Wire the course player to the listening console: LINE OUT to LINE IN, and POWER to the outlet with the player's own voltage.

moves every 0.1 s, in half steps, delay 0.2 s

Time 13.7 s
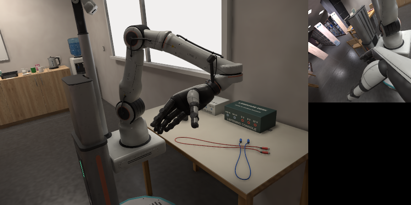C518 R508572418454544423422521559136t521485675i530648677m506649678r482650673l460647646e481503496

hold
B500505500
B500518500
R497498503 B500534500
B500542500
B501540500
R502500499 B501530500
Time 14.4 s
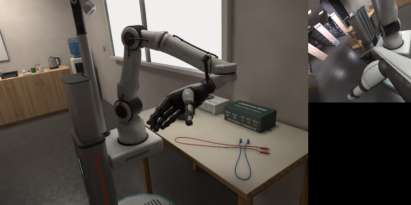C518 R500572431454544423422522559136t521484675i530648677m506649678r482650673l460647646e475503506

hold
hold
hold
hold
hold
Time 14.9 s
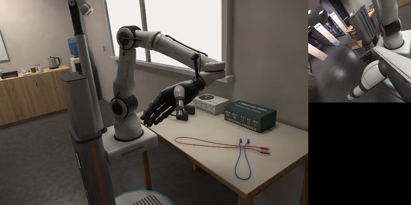C518 R498573435454544423422521559136t521484675i530649677m506649678r482650673l460647646e471503513

hold
Ri499500500m500490500r500498500
Ri496500500m500454491r500472500l501489505
Ri493500500m502423461r501427480l505450508
Ri493500499m503432437r503415438l510415480
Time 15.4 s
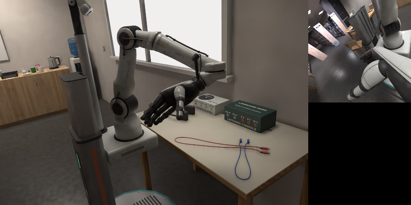C518 R498572435454544423422521559133t521485675i528648677m506630677r482640673l460644648e471503513

Rm506467448r503447428l509427439
Rm502492471r502484454l506466438
Rm500497490r501499486l500498467
Rm500499494r501500497l501501492
Rt500502501i500499500r500501494l500501494
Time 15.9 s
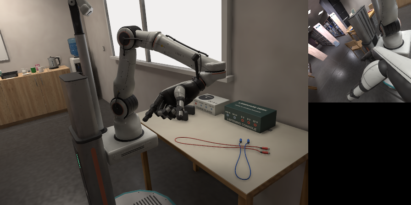C518 R498572435454544423422521559097t521484675i521643678m509561608r486556600l470555590e471503513

R504492505499494498500t500508501i500493500
R509486511501486497500t500511502i500491500
R512488517507476501500t500513501i500492499r500500499
R513498516511470506500i500491499l501500500
R516506517512466508500i500489500
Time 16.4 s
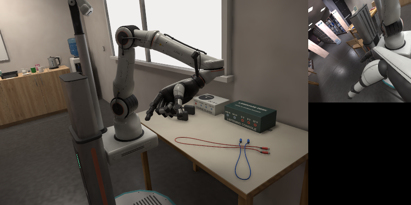C518 R501571437464547419415519549076t522499679i522631678m509562606r486557594l469555585e468501516

R518512516513466510500t500504499i500488500
R518514516513468510500t500509499i500488500
R520514517513466510500t500510500i500489494
R523516518514466512500t500510500i500488486
R525518518512466512500t500511500i502488480
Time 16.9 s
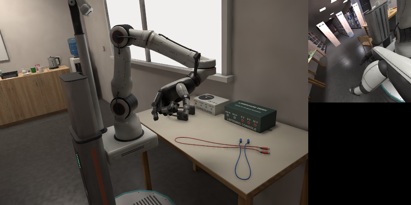C518 R507575441486554417402506520055t522510677i522610674m509562606r486557594l470556585e461500521

R526520515512468512500t500510498i502490486
R528522514512468512500t500509493i502490493
R530524515514468512500t500509487i501491499
R533526516514468513500t501511480
R536526517513466514500t501511485i500496500
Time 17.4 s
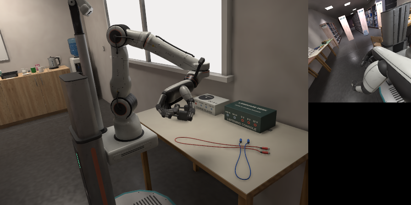C518 R516582446503563422401494491029t522527666i524593657m509562606r486557594l470556585e457499523

R538528517513466514500t501510492
R539526516513468514500t501508498
R540528518513468514500t501506500i500499500
R540530518513468514500t501504500
R541532519513466514500
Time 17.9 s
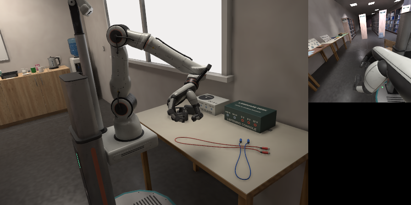C518 R526589450514572432409483463014t524540655i525590657m509561605r486557594l470556585e458499523

R544532521511466515500t500499499i500498499
R544530522511466515500t500504498i501493497m500500497r500500497l500500498
R545532524513466514500t500499500i500499500m500501500r500500499l501500500
R545532524513468514500t501505499i501496499m500500498r500500498l500500499
R546532526510468513500t500500501i499503501m500500502r500500501l500500501
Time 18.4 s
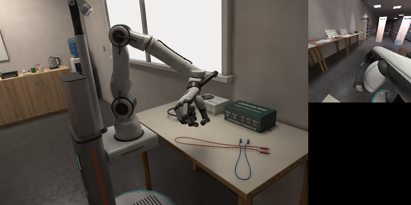C518 R540600457522582447430476433010t524543654i525587656m509562604r486557593l470556584e460500524

R547530528510466513500r500500501
R546530531510466513500
R546530532510466513500
R546532532510466513500
R546532532510466513500
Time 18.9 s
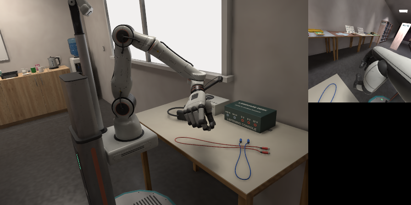C518 R552608465524588460454475415010t524544654i525589656m509561606r486557594l470556584e464500524

R547530534510466513500
R545530535510464513500
R546530537509464511500
R544528538507466512500
R544528538507466512500
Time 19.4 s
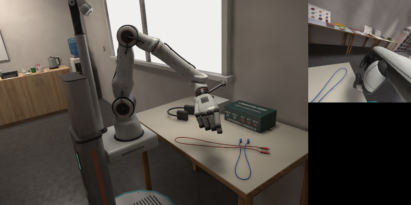C518 R566619476522595477490479403010t524544654i525589656m509562606r486557594l470556584e469501524

R546528537508464509500
R544528538508464509500
R544528538507466510500
R546528537506466508500
R546528537508464508500
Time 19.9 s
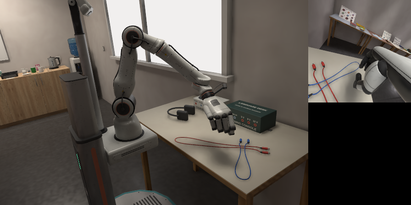C518 R578627487516598489524485404010t524544654i525589656m509561606r486557594l470556584e475503525

R546528537507464506500
R548528536505464507500
R545528535505464507500
R547530534504462505500
R546530531504462505500
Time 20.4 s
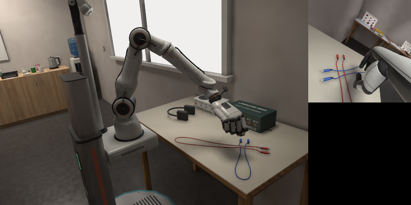C518 R591636497509600498555493417010t524544654i525589656m509562606r486557594l470556584e483506525

R545532529505464502500
R544534527505464502500
R541536526503464503500
R532536519503474503500
R520534511503486501500
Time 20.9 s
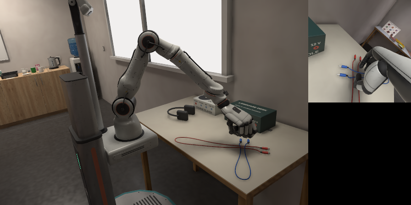C518 R601645505504600503579499438010t524544654i525589656m509562606r486557594l470556584e494511523

R511520504502494499500
hold
hold
R499496498
hold
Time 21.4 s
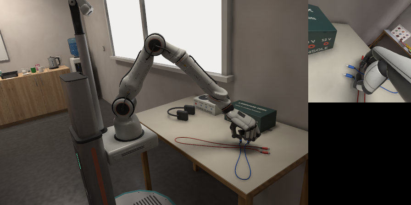C518 R604650507503600504583500444010t524544654i525589656m509561606r486557594l470556584e498514522

hold
hold
R497496499
hold
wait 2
R506498508
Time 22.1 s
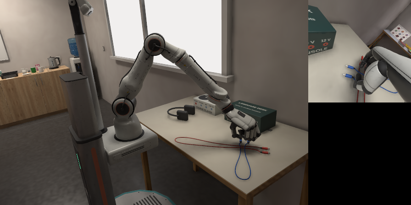C518 R604650507503600504583500444010t524544654i525589656m509561606r486557594l470556584e498513522

R515500520
R523500529
R528502536
R530506539
R529510538
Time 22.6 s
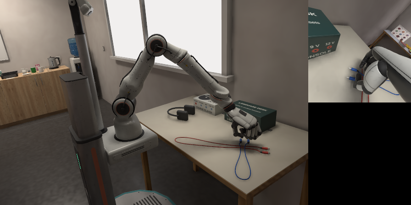C518 R609651512503600504583500444010t524544654i525589656m509562606r486557594l470556584e501516525

R521512528
R514512518
R506508508
hold
R497498499
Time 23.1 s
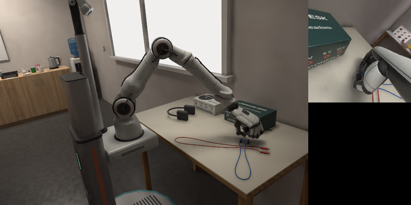C518 R615654519503600504583500444010t524544654i525589656m509562606r486557594l470556584e507520527

hold
hold
R497504499
R497508499
R498510501
R500508500
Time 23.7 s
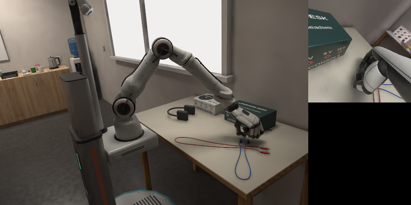C518 R615655519503600504583500444010t524544654i525589656m509562606r486557594l470556584e507520527

R498508501
R497508499
R497510499
R497510499
R498498501
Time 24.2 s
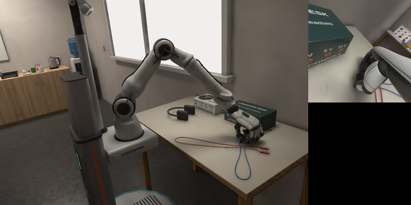C518 R615658519503600504583500444010t524544654i525589656m509561606r486557594l470556584e509521527

Ri500501501
hold
R497498499
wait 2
R493498490
R491498478
R488498472i499501501
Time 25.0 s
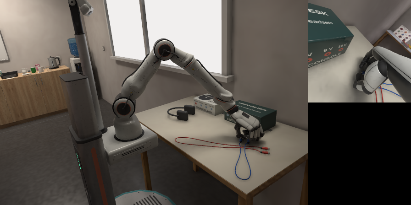C518 R615658518503600504583500444011t524544654i525589656m509562606r486557594l470556584e508521527

R489498474
R489498474
R487500475
R491500484
hold
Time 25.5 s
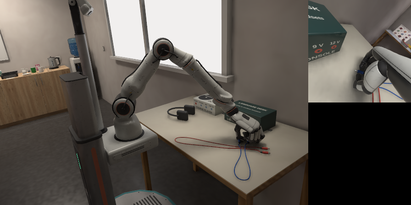C518 R612658512503600504583500444011t524544654i525590657m509561606r486557594l470556584e507520524

hold
hold
Rt500505500i501495500
R498502501
Ri501495500
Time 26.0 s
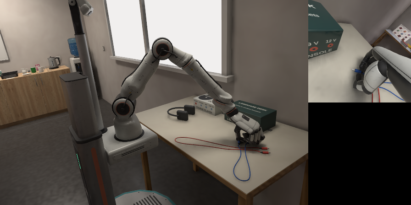C518 R612658510503600504583500444010t524544654i525589657m509561606r486557594l470556584e507520524

R498502501t500503500i500495500
Ri500495500
Rt499503500i500495500
Rt500504500i501496500
Rt500499500i500500501
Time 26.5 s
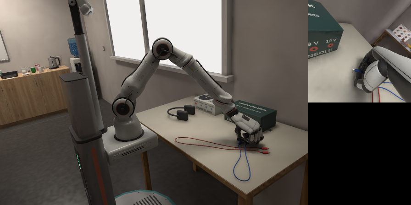C518 R612658510503600504582500443001t525549655i526581656m509561605r486557594l470556584e507520524

Rt501508496i501492496m500500498r500501498l501500499
Rt502517491i503484490m500500495r500500496l501501496
Rt503524487i505478486r500500496
Rm500500495r500500496l501501496
Rt503523488i505478486m500500495r500500496l501501497
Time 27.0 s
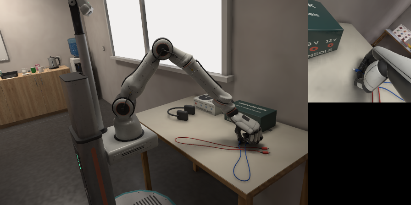C518 R612658510503600504582500443000t525552653i526578655m509562602r486557591l470556582e507520524

Rr500501496l501501497
Rm500500496r500501496l500501497
R498496501m500500496r500501496l500500497
R494478507t502523488m500500496r499501496l500501497
R488456518500504500500t502521489i505479487m500501496r499501496l500501497
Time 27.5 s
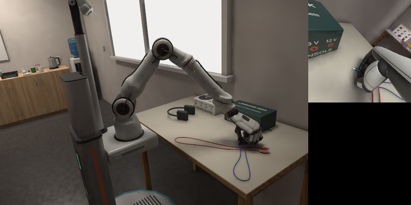C518 R612658511503600505582500443000t526553653i526577656m510562595r486558585l470558576e507520524

R473440540500510500500t501517492i504483490m500501497l500501497
R460438563500512500500t501514494i503485492m500501497r500502498l500501498
R451444578500514500500t501517492i503483490m500502498
R446456582499514503500t502519490i504480487r500502499
R443464585499514503500t502521488i503478485
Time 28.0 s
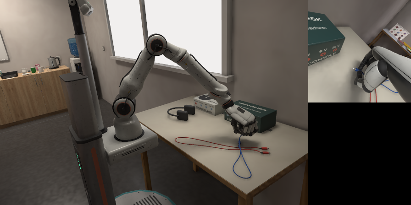C518 R606646520504600504578499438000t525553654i526578656m510563589r486560580l469560572e495512530

R443472585501512502500t503523487i502477484
R441478586502512504500t503522488
R439480587502512504500i504477485
R437484588502514504500
R437488588502514504500
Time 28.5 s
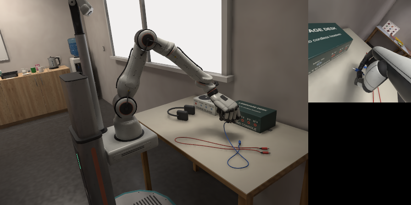C518 R591637543505600503569499428000t525553654i526578656m510564588r486561579l469560572e484507537

R439490587502512504500
R437494588502512504500
R437498588502512504500
R437502588502514504500
R439504587502514504500
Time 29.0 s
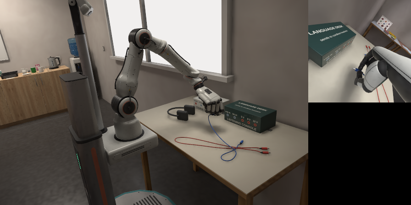C518 R575634567505600502560498420000t525553654i526578656m510564588r486561579l469560572e479507545

R441508586502514504500
R444518587503514503500
R449526585503516503500
R470532567502512504500
R492532547502506504500
